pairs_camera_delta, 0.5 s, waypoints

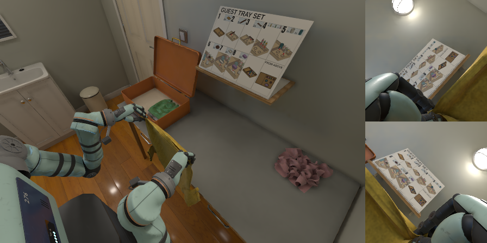R 21 118 516, 47 13 87, 43 -90 -10, 0, tips 13 30 103, 18 39 104, 4 37 104. L -152 -19 664, 61 24 76, -59 77 24, 0, tips 15 -31 104, 18 -43 106, 4 -39 104. Base. Camera 836, -7 -69 -72

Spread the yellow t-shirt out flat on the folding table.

R: position x=+14 y=+56 z=+65 rotation rx=-5.3 ry=-3.0 rz=+2.9 thumb thumb_x=+5 thumb_y=+36 thumb_z=-21 index index_x=-5 index_y=-26 index_z=-17 middle middle_x=+1 middle_y=-12 middle_z=-8 | L: position x=+12 y=+57 z=+66 rotation rx=-3.6 ry=-3.5 rz=+4.2 thumb thumb_x=+4 thumb_y=-38 thumb_z=-24 index index_x=-4 index_y=+29 index_z=-18 middle middle_x=+1 middle_y=+11 middle_z=-7 | base forward=+0 left=+0 turn_left=+0.0
